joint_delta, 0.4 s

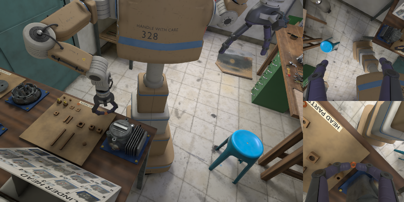R joints 83 40 -117 123 -65 -21 65, 266 -266 45, 1 1 -100, -24 97 0, 10, tips 0 -14 130, 0 12 130. L joints 164 10 -140 92 -66 70 -117, 345 220 485, 0 0 -100, 0 -100 0, 126, tips 0 75 146, 0 -74 147. Torso joints 631. Base. Camera 841 -165 790, -66 14 -74, 9 99 10

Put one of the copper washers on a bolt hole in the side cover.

R633414534524448646732490t500504498i500493497 L499500501499497499498500
